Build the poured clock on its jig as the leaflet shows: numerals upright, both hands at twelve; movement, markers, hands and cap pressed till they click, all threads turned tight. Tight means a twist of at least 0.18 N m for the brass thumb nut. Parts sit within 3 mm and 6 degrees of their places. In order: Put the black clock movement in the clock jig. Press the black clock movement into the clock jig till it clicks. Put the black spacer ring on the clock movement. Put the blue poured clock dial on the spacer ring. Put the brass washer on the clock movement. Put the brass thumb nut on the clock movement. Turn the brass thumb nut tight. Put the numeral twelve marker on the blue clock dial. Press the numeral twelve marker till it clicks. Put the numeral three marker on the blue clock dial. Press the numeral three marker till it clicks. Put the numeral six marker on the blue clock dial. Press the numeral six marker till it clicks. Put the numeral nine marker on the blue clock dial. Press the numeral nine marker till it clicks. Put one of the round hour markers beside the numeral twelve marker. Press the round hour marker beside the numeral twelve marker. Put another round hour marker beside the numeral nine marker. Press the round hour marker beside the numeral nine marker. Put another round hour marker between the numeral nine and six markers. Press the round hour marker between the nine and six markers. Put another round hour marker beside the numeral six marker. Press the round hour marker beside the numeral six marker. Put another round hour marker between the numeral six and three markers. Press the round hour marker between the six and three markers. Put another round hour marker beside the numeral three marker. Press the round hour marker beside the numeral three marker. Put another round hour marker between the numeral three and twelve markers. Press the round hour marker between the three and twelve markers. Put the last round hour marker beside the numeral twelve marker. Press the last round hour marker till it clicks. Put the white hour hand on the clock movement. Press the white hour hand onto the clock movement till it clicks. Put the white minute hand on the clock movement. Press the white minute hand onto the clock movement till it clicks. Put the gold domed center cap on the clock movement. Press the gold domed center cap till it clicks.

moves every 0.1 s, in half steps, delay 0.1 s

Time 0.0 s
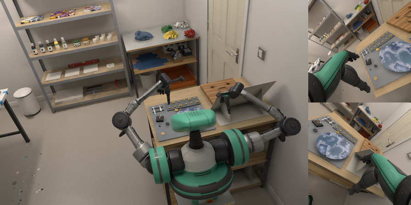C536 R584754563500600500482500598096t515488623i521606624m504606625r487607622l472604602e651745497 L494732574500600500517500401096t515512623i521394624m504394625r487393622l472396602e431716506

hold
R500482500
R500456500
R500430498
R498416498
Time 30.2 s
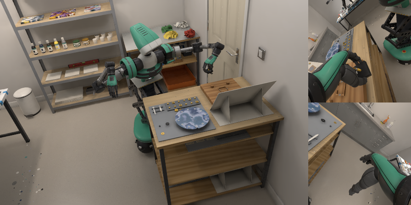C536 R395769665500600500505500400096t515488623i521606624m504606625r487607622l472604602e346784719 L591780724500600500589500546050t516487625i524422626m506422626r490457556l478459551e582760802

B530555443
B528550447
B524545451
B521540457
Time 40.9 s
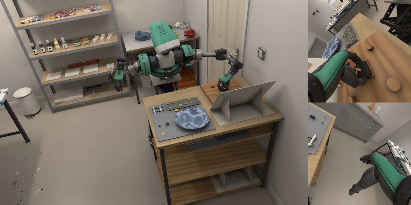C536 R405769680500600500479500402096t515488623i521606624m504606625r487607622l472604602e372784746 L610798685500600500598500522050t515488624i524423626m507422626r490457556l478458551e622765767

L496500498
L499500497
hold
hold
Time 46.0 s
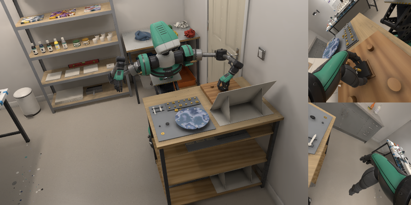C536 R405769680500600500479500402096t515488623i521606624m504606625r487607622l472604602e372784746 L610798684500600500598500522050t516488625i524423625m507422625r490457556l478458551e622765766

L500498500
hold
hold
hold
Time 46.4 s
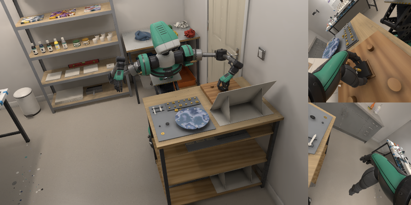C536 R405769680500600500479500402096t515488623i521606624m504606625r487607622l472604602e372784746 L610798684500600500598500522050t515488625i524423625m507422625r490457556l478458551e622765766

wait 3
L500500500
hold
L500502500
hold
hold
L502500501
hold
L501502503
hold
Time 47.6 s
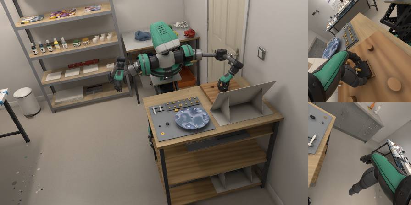C536 R405769680500600500479500402096t515488623i521606624m504606625r487607622l472604602e372784746 L610798684500600500598500522050t515488625i524423625m507422625r490457556l478458551e622765766

L499500502
L497500501
hold
L499500497
hold
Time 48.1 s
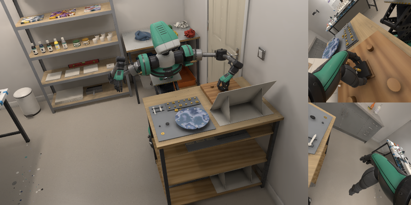C536 R405769680500600500479500402096t515488623i521606624m504606625r487607622l472604602e372784746 L610798685500600500598500522050t515488625i524423625m507422625r490457556l478458551e622765766

hold
L502500501
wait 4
L503500499
hold
L502502501t503472494
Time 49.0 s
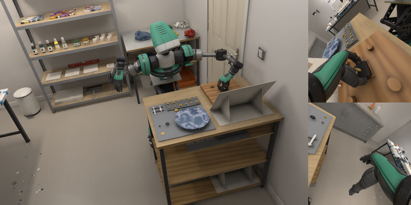C536 R405769680500600500479500402096t515488623i521606624m504606625r487607622l472604602e372784746 L610798684500600500598500522050t515488625i524423625m507422625r490457556l478458551e622765766

L501500503
L500500504
L496500503
L496500500
L496500498
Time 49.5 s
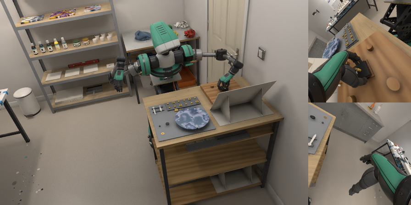C536 R405769680500600500479500402096t515488623i521606624m504606625r487607622l472604602e372784746 L610798685500600500598500522050t516488624i524423625m507422625r490457556l478458551e622765767

L497500496
L500500496
L502500496
L504500497t501473495
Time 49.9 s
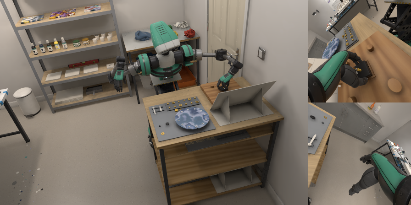C536 R405769680500600500479500402096t515488623i521606624m504606625r487607622l472604602e372784746 L610799684500600500598500522050t517488624i524423625m507422625r490457556l478458551e622765766

L504500500
L505502503
L505502504
L504502506
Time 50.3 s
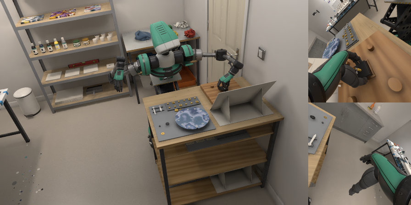C536 R405769680500600500479500402096t515488623i521606624m504606625r487607622l472604602e372784746 L610799684500600500598500522050t516487624i524422625m507422625r490457556l478458551e622765766

L502502505
L500502504
L498500504
L497500501
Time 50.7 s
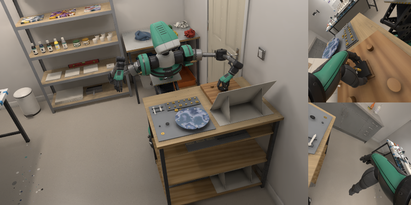C536 R405769680500600500479500402096t515488623i521606624m504606625r487607622l472604602e372784746 L610799685500600500598500522050t516487624i524422625m507422625r490457556l478458551e622765767

L500502500
L503502499
hold
hold
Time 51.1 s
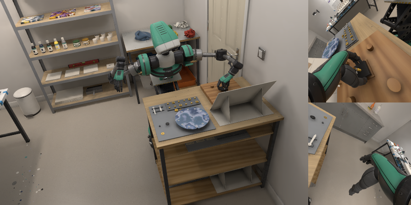C536 R405769680500600500479500402096t515488623i521606624m504606625r487607622l472604602e372784746 L610799685500600500598500522050t516487624i524422625m506422625r490457556l478458551e622765766

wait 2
Lt500479497i499511498m500510498
Lt500493500i500504500m500503500
Lt500501500i500499500m500499500
Lt500501500i500499500m500499500
Lt500502500i500499500m500499500
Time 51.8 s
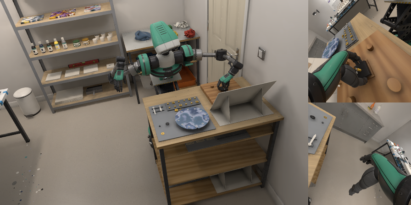C536 R405769680500600500479500402096t515488623i521606624m504606625r487607622l472604602e372784746 L610799684500600500598500522053t516489625i524420625m507420626r490457556l478458551e622765766

L500500500t500502500i500498500m500498500
Lt500504500i500495500m500496500r500501501l500501501
Lt499503500m500495499r500501502l501502504
Lt499501500r500502506l501501503
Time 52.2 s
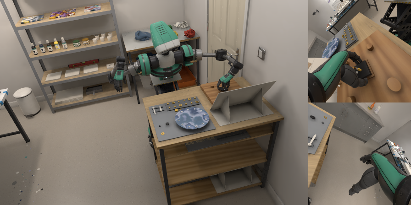C536 R405769680500600500479500402096t515488623i521606624m504606625r487607622l472604602e372784746 L610799684500600500598500522060t516492625i524416625m507417626r490457556l477459552e622765766

Lm500499500r500501504l501501505
L500498500r501503504
L500490500t500499500r500502504l500500503
L500482500r500501503l500500502
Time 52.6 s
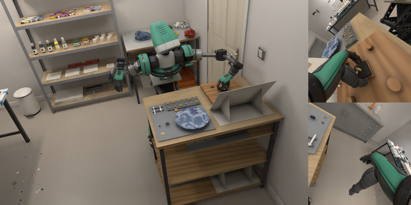C536 R405769680500600500479500402096t515488623i521606624m504606625r487607622l472604602e372784746 L610799684500600500598500522062t515492625i524415625m507414625r490460562l478460557e622765766

L500480500
L500482500r500499501
Lr500499501
Lr500499501l501501501
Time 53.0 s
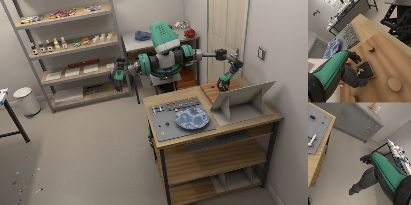C536 R405769680500600500479500402096t515488623i521606624m504606625r487607622l472604602e372784746 L610795684500600500598500522062t515492625i524415625m507414625r490460565l478460559e622765766

Lr500500501
Lt500495500i499506500m500506500r500500501
Lt500489500i499512500m500511500
Lt500489500i500512500m500512500
Lt500489500i500511500m500512500
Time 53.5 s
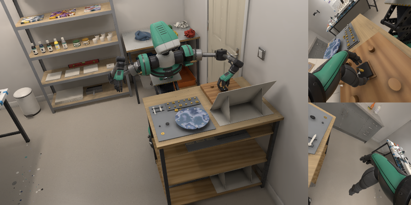C536 R405769680500600500479500402096t515488623i521606624m504606625r487607622l472604602e372784746 L610795684500600500598500522046t515484625i523423625m507423626r490460566l479461560e622765766

Lt500492500i500505500m500506500
Lt500497500i500504500m500504500
Lt500501500i500501500
Lt500495499i500504500m499504499r500500499l500500499
L499500502t500498500i500501500m500501500r500499500l501500500
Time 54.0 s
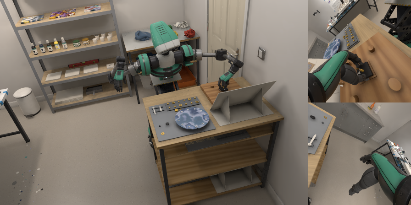C536 R405769680500600500479500402096t515488623i521606624m504606625r487607622l472604602e372784746 L610795684500600500598500522030t515477625i524432625m507432626r490460566l479461560e622765766

L500506500t500495499i500502499m500502499l500500499
L500510500t499500500i500499500m500499500r500500501l500500501
L500512500
L500510500
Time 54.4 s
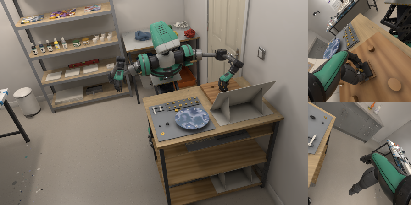C536 R405769680500600500479500402096t515488623i521606624m504606625r487607622l472604602e372784746 L610797684500600500598500522024t515473624i524434625m506434625r490459566l479461559e622765766

L500512500t500501500
L500518500t500502500i500499500
L502522501
L502524501t500501501i500498501m500498501
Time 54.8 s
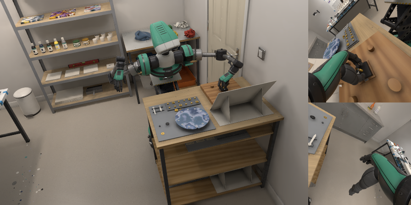C536 R404769680501600500479500402096t515488623i521606624m504606625r487607622l472604602e372784746 L610797684500600500598500522025t515474624i523434625m506433625r490460567l479461560e622765766

Li501497501
Lt501499500i500499500m500501500r500500499l500500499
Lt501494499i500502500m500503499r500500497l500500498
Ll501500497
Li500502500r500500497
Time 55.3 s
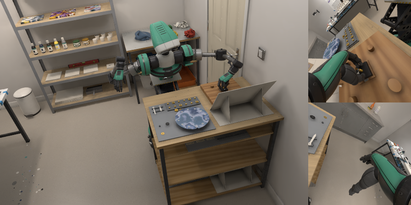C536 R404769681501600500479500402096t515488623i521606624m504606625r487607622l472604602e372784746 L610797684500600499598500522025t515474624i523434625m506434625r490460565l479461559e622765766

Lr500500497l501499497
L503510499t501496500i500501500m500499501r500500498l500500499
L503490499t501500500i500497500m500495501r500500501l500500501
L503466499t500506500i500493500m500492501r500499503
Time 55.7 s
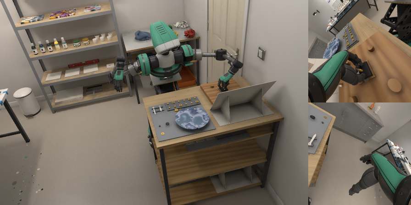C536 R404769680501600500479500402096t515488623i521606624m504606625r487607622l472604602e372784746 L610797684500600500598500522023t515473624i523434625m506435624r490460562l479460556e622765766

L500442500t500509500i500492500m500492500r500499503l500500502
L499440502r500500502l500500502
L499454502r500500502
L500472500l500500501
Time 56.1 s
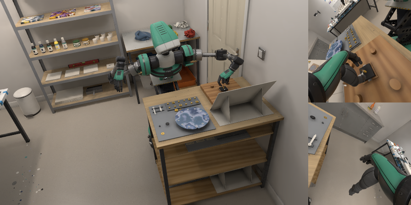C536 R405769680500600500479500402096t515488623i521606624m504606625r487607622l472604602e372784745 L610788684500600500598500522038t515480624i523426625m506427625r490459565l479461558e622764764

L500488500500500500500
L500496500
hold
hold
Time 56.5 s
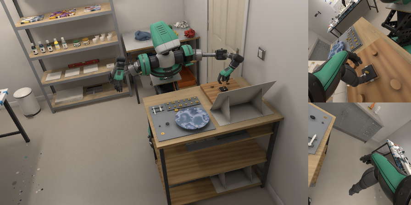C536 R405769680500600500479500402096t515488623i521606624m504606625r487607622l472604602e372784746 L610784684500600500598500522040t515481624i523426625m506426625r490459566l479461559e622763763

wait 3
B500498496
B498493484
B495485468
B493478452
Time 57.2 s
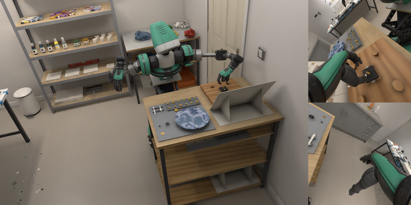C536 R402769682500600500477500403096t515488623i521606624m504606625r487607622l472604602e370784748 L608785682500600500598500520040t515481624i523426625m506426625r490459566l479461559e620763761

B492473441
B490470433
B490468431
B490470433
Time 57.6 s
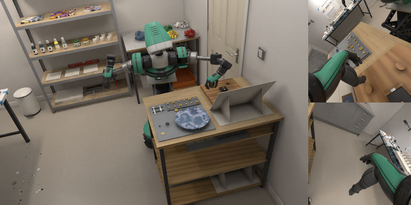C536 R375769699500600500461500408096t515488623i521606624m504606625r487607622l472604602e355784769 L578785666500600500600500504040t515481624i523426625m506426625r490459566l479461559e604763741

B491473441
B493479453
B496486469
L506502499 B498494485
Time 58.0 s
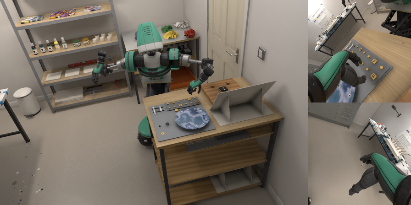C536 R350769722501600500446500416096t515488623i521606624m504606625r487607622l472604602e343784794 L544784655500600500599500487040t515481624i523426625m506426625r490459566l479461559e583763724

hold
hold
hold
hold
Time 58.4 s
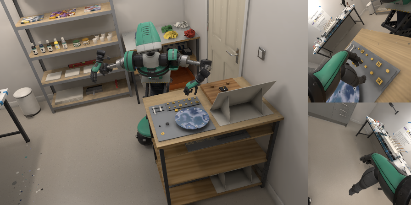C536 R348769725500600500444500417096t515488623i521606624m504606625r487607622l472604602e342784798 L540785653500600500599500484040t515481624i523426625m506426625r490459566l479461559e580763722

hold
Lt500503501i500495501m500504498
Lt500512502i498485502m499517488
Lt500523501i495479501m499529468
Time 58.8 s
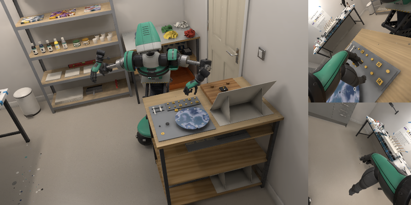C536 R347769725500600500444500417096t515488623i521606624m504606625r487607622l472604602e341784798 L540784653500600500599500484041t515482624i523424625m506427624r490459566l479461559e580763722

Lt500526498i494478498m500523459
Lt500518497i494484497m501511466
Lm501503486
Lm501501494
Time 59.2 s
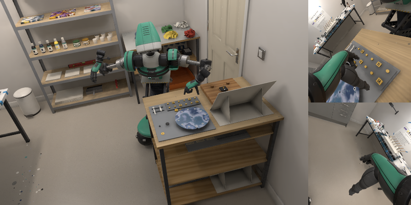C536 R347769725500600500444500417096t515488623i521606624m504606625r487607622l472604602e341784798 L540784654500600500599500484067t515509624i517397625m506456581r490459566l479461559e580763722

Lm500500497
Lm500499497
hold
hold
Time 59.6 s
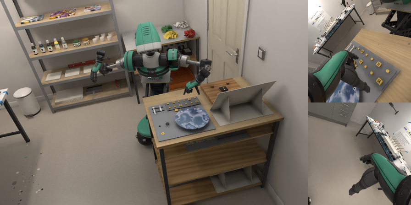C536 R347769725500600500444500417096t515488623i521606624m504606625r487607622l472604602e341784798 L540784653500600500599500484070t515512623i515396624m506457575r490459566l479461559e580763722

L481500481500484500500t500493501i500503501
L461500459500470500500t500488501i500508501
L450500448500462500500t500486500i500512501
L450498446500460500500t500488495
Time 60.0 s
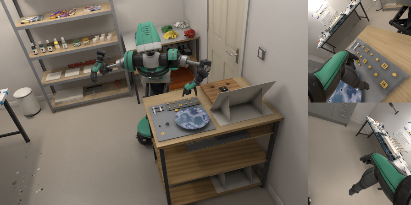C536 R348769725500600500444500417096t515488623i521606624m504606625r487607622l472604602e342784798 L535785648500600500600500498057t515502624i515403626m506456574r490459566l479461559e578763720

L452498446498460500500t500489489i500505498
L452500446498460500500t501489484i500507490
L452500446498460500500t501491487i500511483
L450500444498460500500i501510484
